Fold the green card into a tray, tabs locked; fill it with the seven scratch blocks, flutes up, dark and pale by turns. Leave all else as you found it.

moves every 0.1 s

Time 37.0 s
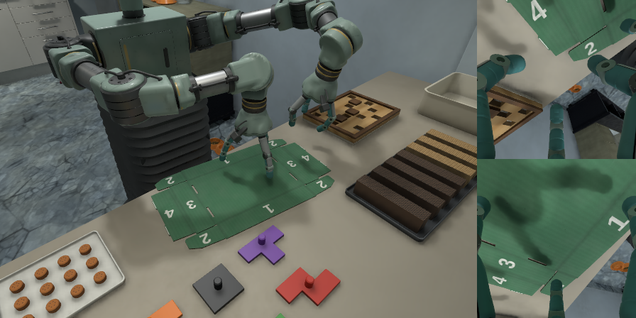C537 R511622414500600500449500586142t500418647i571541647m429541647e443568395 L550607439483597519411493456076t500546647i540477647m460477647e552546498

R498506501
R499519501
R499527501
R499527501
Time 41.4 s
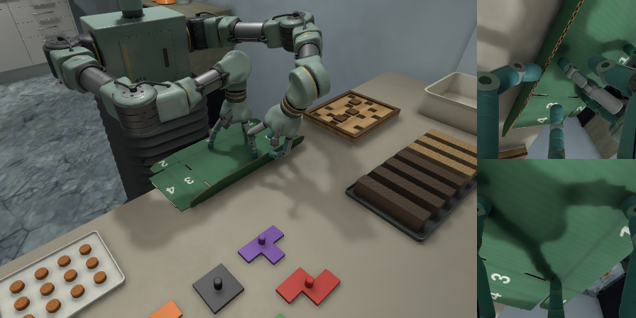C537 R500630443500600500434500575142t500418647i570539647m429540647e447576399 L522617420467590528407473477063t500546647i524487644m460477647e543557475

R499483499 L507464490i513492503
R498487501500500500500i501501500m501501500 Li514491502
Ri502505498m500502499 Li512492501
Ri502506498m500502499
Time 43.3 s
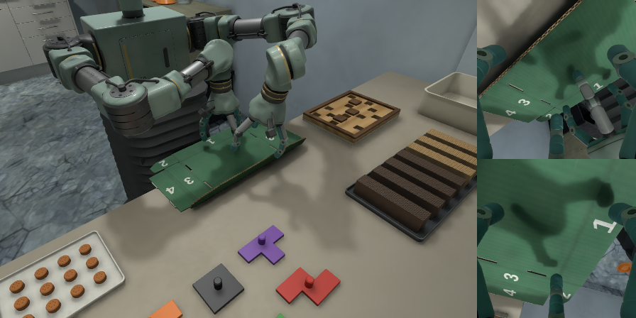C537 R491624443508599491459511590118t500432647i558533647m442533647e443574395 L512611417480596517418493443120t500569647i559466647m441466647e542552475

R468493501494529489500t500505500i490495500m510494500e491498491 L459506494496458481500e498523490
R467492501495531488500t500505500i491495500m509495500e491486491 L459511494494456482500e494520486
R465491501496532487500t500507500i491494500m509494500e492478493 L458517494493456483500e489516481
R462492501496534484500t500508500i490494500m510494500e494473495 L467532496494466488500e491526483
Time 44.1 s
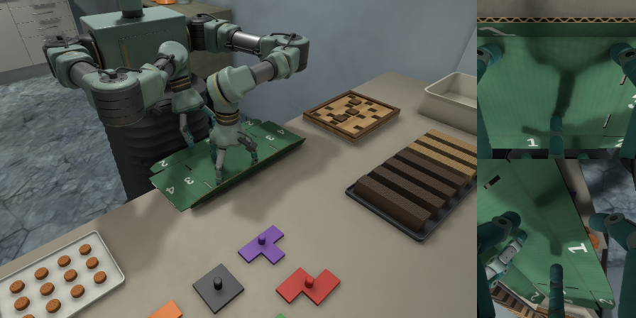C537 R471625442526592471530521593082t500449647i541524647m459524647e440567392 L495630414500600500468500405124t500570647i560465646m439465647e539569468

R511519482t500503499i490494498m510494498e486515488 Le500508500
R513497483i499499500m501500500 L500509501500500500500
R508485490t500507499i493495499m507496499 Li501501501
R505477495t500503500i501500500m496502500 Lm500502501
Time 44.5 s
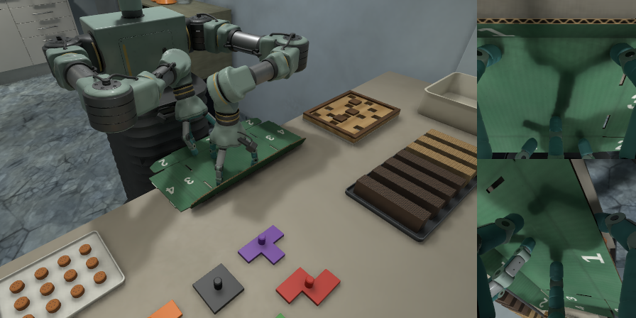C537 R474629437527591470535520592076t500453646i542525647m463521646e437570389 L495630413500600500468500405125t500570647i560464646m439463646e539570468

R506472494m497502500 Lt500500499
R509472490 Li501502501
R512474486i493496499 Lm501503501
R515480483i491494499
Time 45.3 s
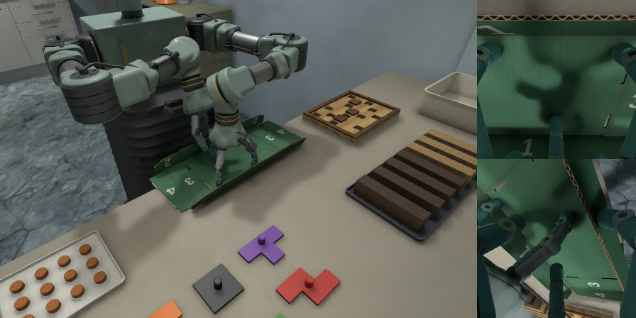C537 R483618427527592470535520592081t500454646i548527646m461523646e431563386 L495630413500600501468501405124t500571646i561465647m440465646e539569467

R515513484i480489498e495503496
R510511489i480490498e496499497 Lt500498501
Ri480490498 Lm499502501
R496497504i481491499 Li497502500
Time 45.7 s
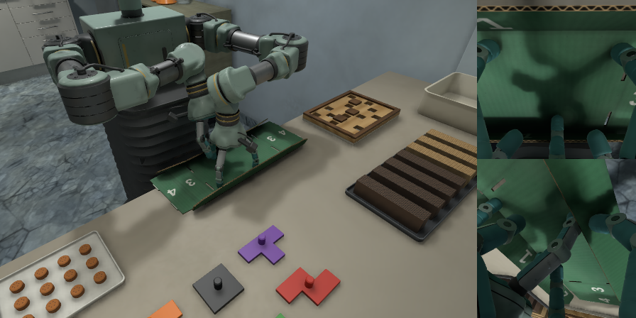C537 R486621424526592471534519592076t500454646i541524645m461523646e430563385 L495630413500600500468500405126t500571647i565466646m440467647e539570467

R486488515
R475490528i487492500 Li494502501
R466497537i493496500 L499508504t500498500i493502501m499499500
R466485532i498498500 L499498503m500499501
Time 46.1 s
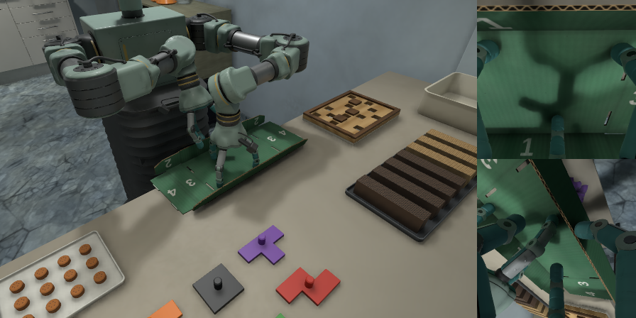C537 R479618431527591470535520592065t500454646i526516645m461523646e432560387 L495630413499600500468500405126t500571647i565465646m439467647e539570468

R471462520i505503501 L499485503i492502502
R481457508i512506501 L499481503i492501502m500498501
R489473503i512507501 L499483502i498499501m500499500
Ri509505501 Lt500501500i502499500
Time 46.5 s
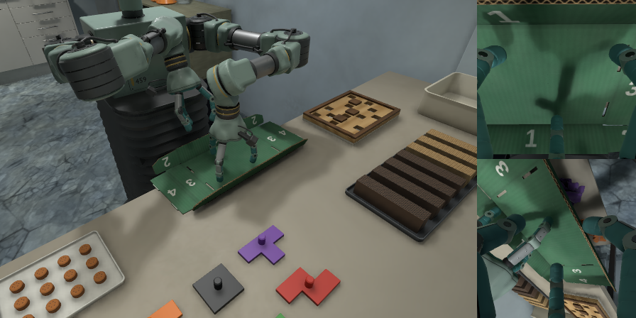C537 R471607437528591470535520592072t500454646i535520646m461523646e433551389 L495626414500600500468500405120t500569647i557466647m439466647e539566468

Li504499499
R500499500
hold
hold
L499498501m501500499
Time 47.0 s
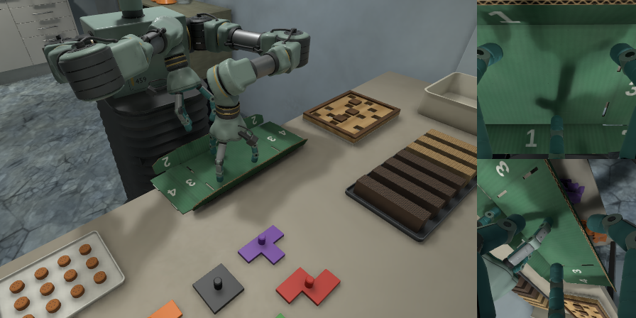C537 R471607436527591470535520592075t500454646i539523647m461523646e433551389 L495626414500600500468500405124t500570647i561465646m439465647e539566468

R499499502
L500498500
hold
hold
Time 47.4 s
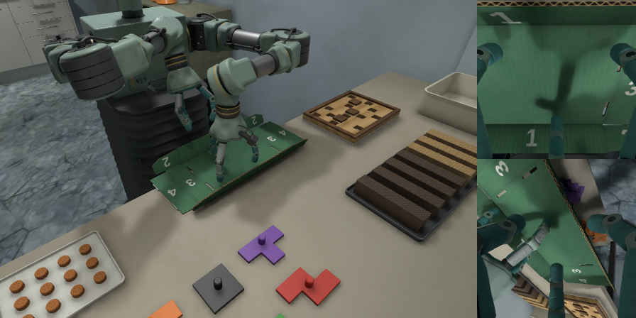C537 R471607437527591470535520592075t500454646i539523647m461523646e433551389 L495625414500600500468500405123t500570647i561465646m440466646e539566468

hold
L508475508500488500500t500497500i497501500m503501500
R501499498500499501500 L518454515499474501500t500489500i490505500m510506500
R507502485503492507500 L531449519496457505500t500488500i489506500m511506500
R515505471506484513500 L538465518494447509500t500491500i489506500m511506500
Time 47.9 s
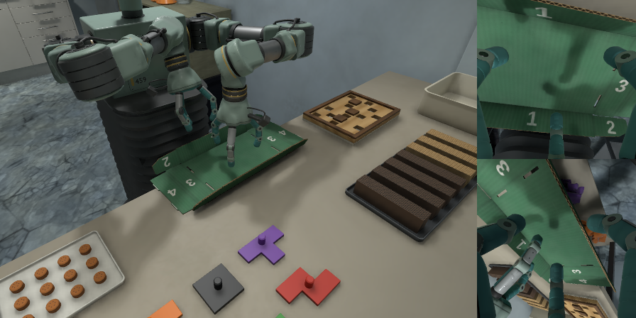C537 R472607436527592470534520592075t500454646i539523647m461523646e432552388 L499616416499600499486499401110t500563647i555468646m445469646e543560474

R521508458509478518500 L542483515493440513500t500495500i489506500m511506500e529525548
R523509454510476518500 L543492512494439516500t500496500i489506500m511506500
R522511456511477516500 L542497512496439519500t500495500i489506500m511506500
R520515460510478513500 L542497512497440521500t500493500i490506500m510506500
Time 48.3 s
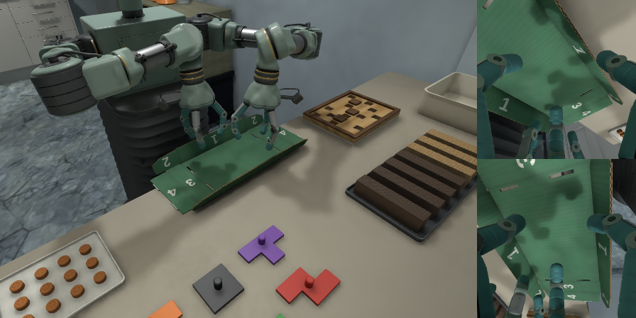C537 R479611421510599488502512599075t500454646i539523647m461523646e421556381 L516610421486598485562497422083t500555647i541476646m460477646e553570492

R517521466509480511500 L542497512499440523500t500491500i490506500m510506500
R513527472508484508500 L542497512501441524500t500491500i490506500m510506500
R507535483505490505500 L542497512503442527500t500488500i491506500m509505500
R503540492 L542498511505444529500t500488500i496503500m504502500
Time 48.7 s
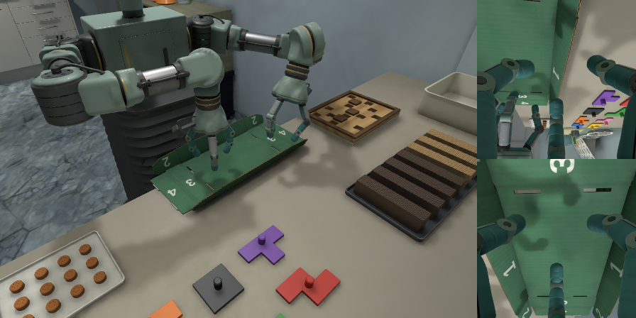C537 R485621410500600500481500598075t500454646i539523647m461523646e421561380 L531609425474592470596522483058t500544647i529483647m471483646e557580507

R500536499500498500500 L541499511506445532500t500488500i497502500m503502500
R499527501 L539503511508448532500t500497499i495503499m505503499
R498515501 L530522511507459527500t500489497i482510494m517510494
L516539512505473519500t500497499i498501499m502501499
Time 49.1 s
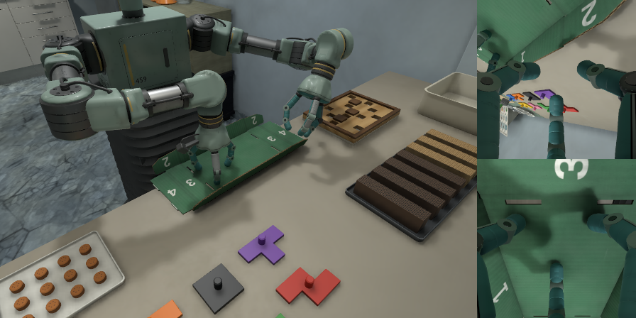C537 R485630410500600500480500598075t500454646i540523646m461523646e421568380 L544609428464584459577552538045t500534646i525486646m475486646e557588517

R498507500i500501501 L496538518503487509500t500487497i488507495m511507495
Rm499501501 L480520525501495503500t500501502i509495503m491495503
L465502524
L458496516t500506503e497510513
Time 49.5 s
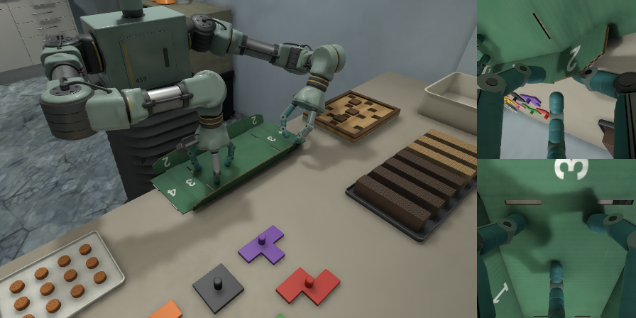C537 R485630410500600500480500598075t500454646i540523646m461523646e421568380 L541620436462581455562559552036t500528646i522488645m478488645e556596528

L456494500t500504501
L460496486
Rt500499501i501502502 L469498475
Rm498501502 L478502471
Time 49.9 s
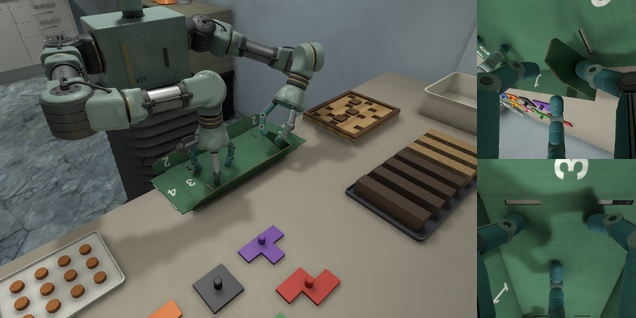C537 R485630410500600500480500598075t500454646i540523646m461523646e421568380 L527619433462581455562558552045t500533647i526485646m474485646e555599524

Rt500499501 L488503476t500498499
L494499485
L498478498
Rm498502501 L497459511501500501500t500498500
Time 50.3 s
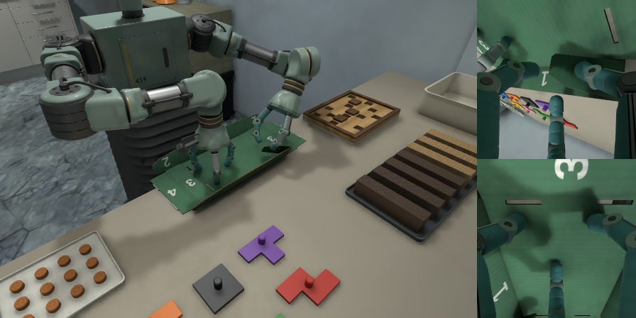C537 R485630410500600500480500598075t500455647i540523646m461523647e421568380 L524619427462581455562558552044t500531647i526485646m474485646e554600517

Rm497502501 L489460534503501503500
L479477556506503506500
Rt500498500 L472494571508504507500
L471500576509504508500
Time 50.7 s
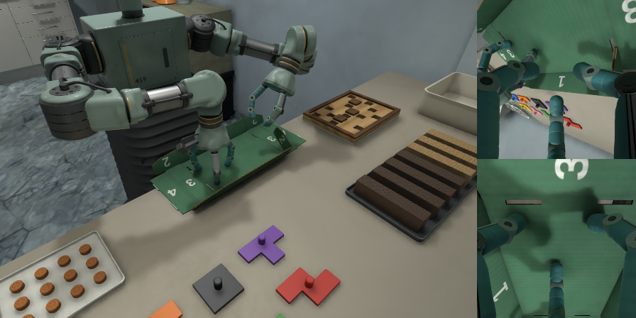C537 R485630410500600500480500598075t500455647i540523646m461523647e421568380 L518608443457581460561559554043t500529647i526485646m474485646e556594527

L470502576509504508500
Ri501503502 L471506573509504508500
Rm496502501 L477523558507504507500
L487538537505503505500
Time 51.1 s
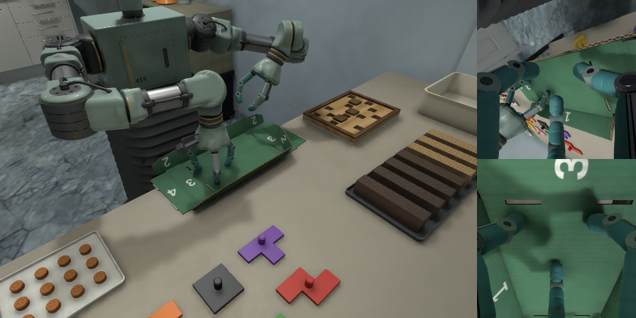C537 R485630410500600501479499598075t500454647i540523647m461523647e421568380 L510610467449580469558558557043t500529647i526485646m474485646e554592549

L504535507503502503500
Ri502503501 L518519483
Rm496503501 L520503464
Rt500501500 L511497457t500501500
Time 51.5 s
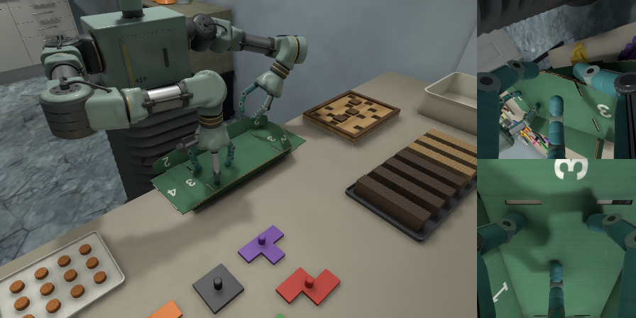C537 R485630410500600501480499598076t500453647i539523647m461523647e421568380 L513620467445579473557559558043t500529647i526485646m474485646e553595549

Ri502503501 L495495458
L482495463
L472498473
Rt500500499i503503501m495502500 L470501482
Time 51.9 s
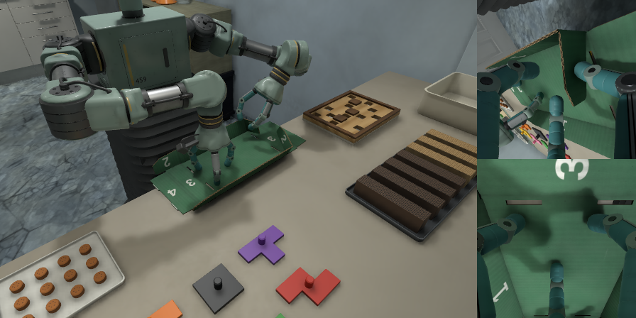C537 R485630410500600501480499598076t500454647i540523647m461523647e421568380 L509619454446580474557558558044t500531647i526485646m474485646e554600532

L478503492t500499500
L488501497
Rm495502501
Lt500499499
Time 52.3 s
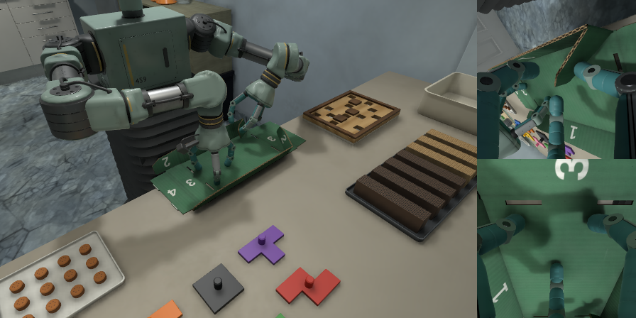C537 R485630410500600501480499598076t500454646i540523646m461523646e421568380 L503620452446580474557558558044t500531647i526485646m474485646e554602528

Rt500500501
hold
Lt500499500
Rm494502501 L499500500
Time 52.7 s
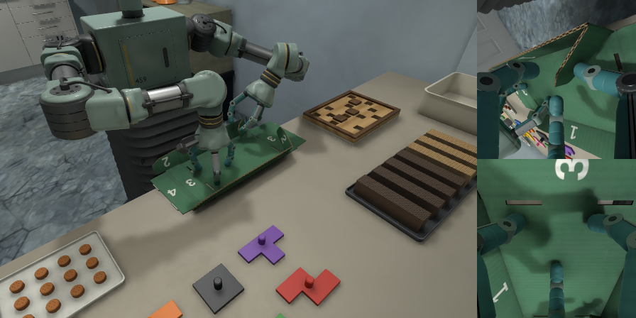C537 R485630410500600500479500598076t500454647i540523646m461523646e421568380 L503620452446580473557558558043t500530646i526485646m474485646e554602528

L499500499
hold
Ri504503502
Rm494502502 Lt500500501
hold
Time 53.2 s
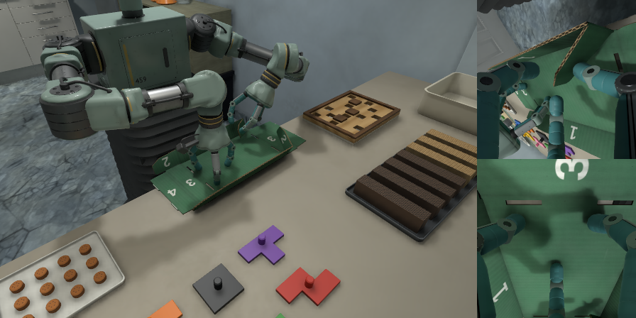C537 R485630410500600500479500598076t500454647i539523646m460523646e421568380 L503620451446580473557558558043t500529646i526485646m474485646e554603528

hold
hold
L501477502t500505500i504498500m496498500
L506459507500499499500t500514500i510494500m490494500
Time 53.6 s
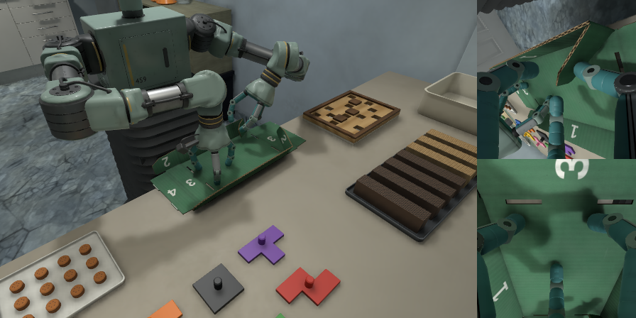C537 R485630410500600501479499598077t500454647i540523647m459524647e421568380 L503616452446580473557558558047t500532647i528484647m472484646e554602527

L522458522500499494500t500516499i510494500m490494500
Rm497500500 L538478538500498489500t500509499
L550495550500498486500t500501500
Rm499499500 L552505552500498485500t500498500
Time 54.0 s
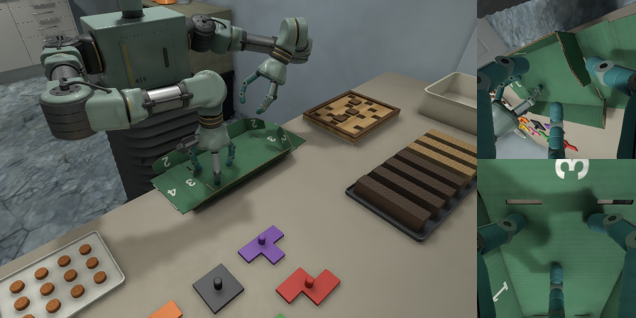C537 R485630410500600501479499598078t500454647i540523647m457525647e421568380 L515609462455585472562552559068t500544646i536479647m464479646e556590540

L544521544500498487500
Rm500499500 L532538532500499490500
Rt500501499i503504501 L516554517
Rm501498500 L504557505
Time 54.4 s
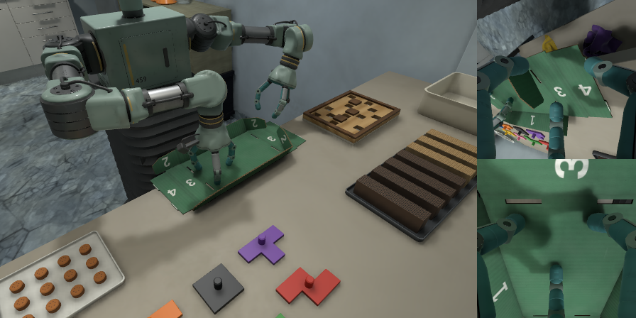C537 R485630410500600501479499598078t500454646i540522647m457524646e421568380 L529623475466590471567544559068t500542647i536479647m464479646e552583560

Ri503505501 L490541492
Rm502498501 L481518483500499499500
Rm502498501 L480496482
Rt500499501m503497501 L485483487501500498500
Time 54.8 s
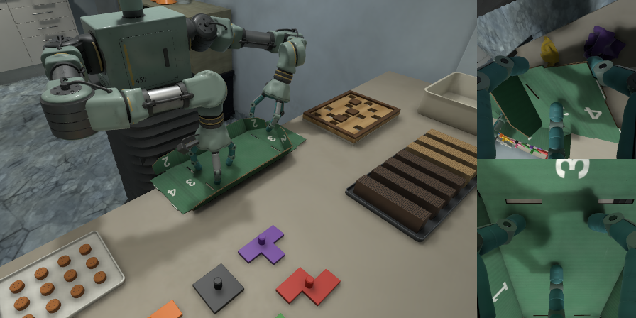C537 R485630410500600501479499598078t500455646i540523646m458525647e421568380 L524630471467590471567544560069t500543647i536479647m464479646e552589557

L491474493
Rm504497501 L492468493501500498500t500497500
L492464487501500498500
Rm504496501 L492462480502500498500t500496500
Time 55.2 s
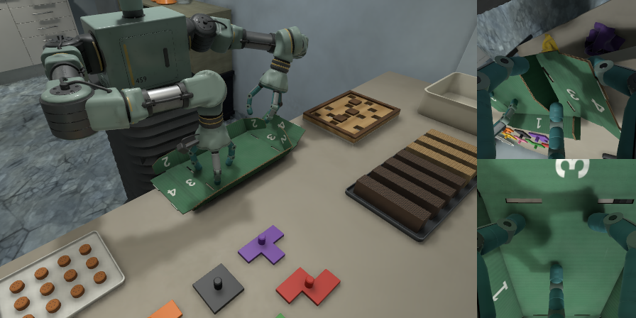C537 R485630410500600501479499598078t500454647i541523646m458524647e421568380 L521619468469591472568541560069t500544647i536479647m464479646e554589550

Rm505496501 L493464470502500498500t500496500
Rm505496500 L493468462502500498500
Rm506496500 L491474455502500498500
Ri502505502 L489480453502500498500
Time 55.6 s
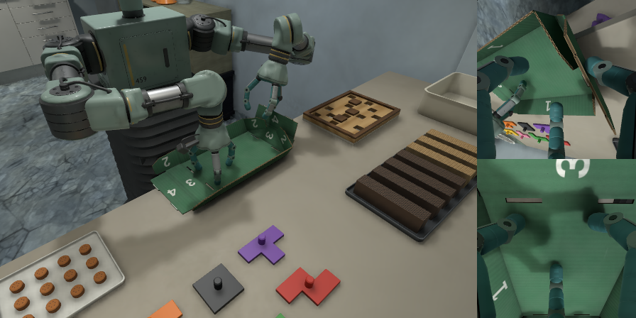C537 R485630410500600501479499598078t500454647i541523646m458524647e421568380 L519609454471592475569538562068t500543647i536479647m464479646e558587530

L487489453504500496500t500497499
Ri501506501m506496499 L485498457505500494500
Rt500500499m506496499 L482508465506500493500t500497499
L480515474505500493500
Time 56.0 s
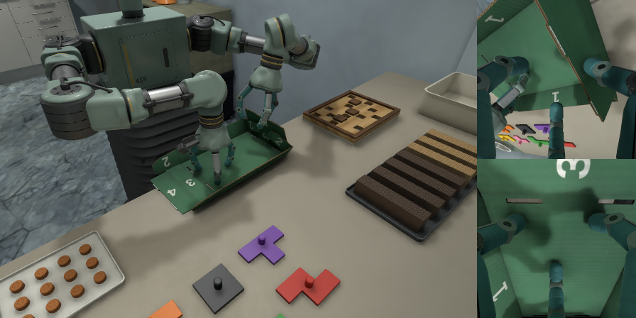C537 R485630410500600501479499598075t500454646i540523646m462522646e422568380 L514609440478596481571529564067t500541646i536479647m464479646e557584508

L482517483505500494500
Ri501505502 L486514487504500495500
Rt500500501m503499501 L489499490503500497500t500499501
Rm502499501 L489482491502501498500t500500501
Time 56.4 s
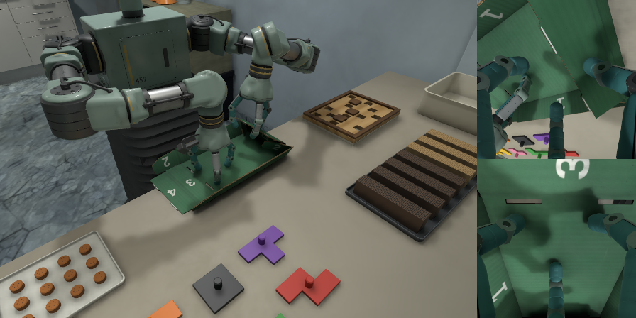C537 R485630410499600501479499598074t500454646i540523646m462521646e422568380 L509612436484598486573521565068t500542647i536479647m464479646e554583498

Rm502500501 L488466490500501500500
R497505501m501500501 L486461489
R497496501 L488470490500500499500
R497486501m500501501 L491483493502500497500t500501500
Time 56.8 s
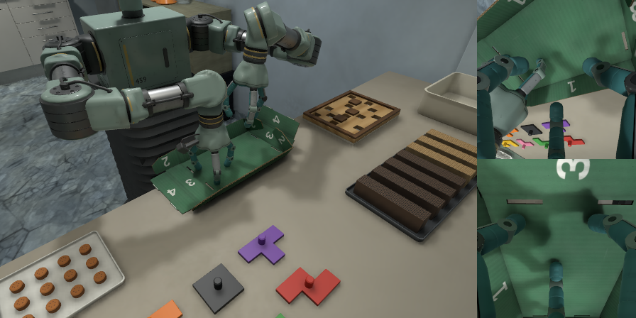C537 R485630410499600501479499598075t500454647i540526648m462521647e422567380 L505600432485598487573520565067t500540647i536479647m464479646e553574491

R498484501 L495494497503500496500
Ri500498500m498501500
Ri499496499
Rm498501499
